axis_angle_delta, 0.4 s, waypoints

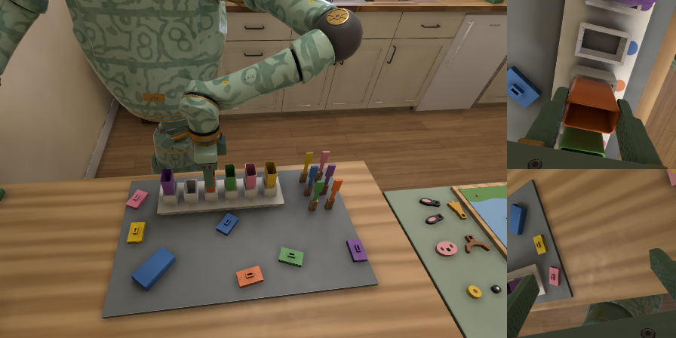R 427 -278 245, 30 37 -88, 0 -92 -39, 110. L 362 167 99, 0 0 -100, -99 -11 0, 45. Base. Camera 850 251 626, -69 4 -72, 1 100 4

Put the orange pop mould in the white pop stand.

right position: 0.0 0.0 0.0
left position: -0.1 0.0 -0.3; rotation: 0.71 -0.70 -0.07 0.4; gripper: 5.8
base: 0.0 0.0 0.0
